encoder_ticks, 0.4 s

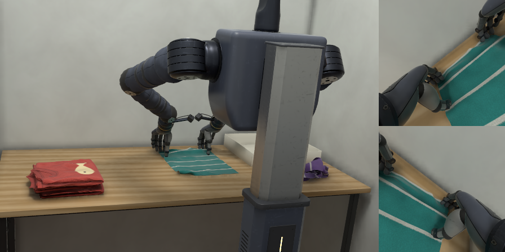R joints 58 16 -82 54 35 -43 55, 685 -97 15, 1 4 -100, 100 5 1, 68, tips 15 5 124, 21 88 125, 5 88 125, -13 89 122, -28 90 109. L joints 70 18 -109 61 42 -38 75, 666 94 16, 1 -4 -100, -100 6 -1, 57, tips 15 -11 124, 21 -83 126, 4 -83 125, -13 -83 121, -28 -86 109. Torso joints 760. Base. Camera -1134 630 610, 91 -32 -24, -32 -95 7
2709,2232,1121,2666,2447,1553,2672,68,15,5,124,21,88,125,5,88,125,-13,89,122,-28,90,109,2847,2251,811,2747,2521,1617,2901,57,15,-11,124,21,-83,126,4,-83,125,-13,-83,121,-28,-86,109,760,0,0,2048

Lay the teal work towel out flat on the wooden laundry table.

2709,2225,1122,2651,2442,1564,2670,92,15,-4,124,21,97,125,5,107,124,-13,96,122,-28,98,105,2846,2242,812,2727,2532,1625,2887,96,15,9,123,21,-100,125,4,-105,124,-13,-97,121,-28,-97,106,760,0,0,2048
